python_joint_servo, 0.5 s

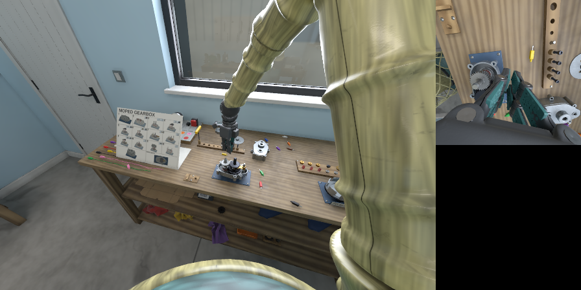R joints 145 -2 8 107 -6 -38 147, 720 -138 127, 1 0 -100, 71 -71 1, 6. Torso joints 617. Base. Camera 134 -11 618, 78 -10 -62, -13 -99 0
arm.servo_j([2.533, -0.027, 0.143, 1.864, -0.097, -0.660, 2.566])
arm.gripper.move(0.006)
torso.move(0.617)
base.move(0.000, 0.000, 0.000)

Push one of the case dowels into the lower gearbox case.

arm.servo_j([2.505, -0.039, 0.127, 1.909, -0.077, -0.583, 2.577])
arm.gripper.move(0.000)
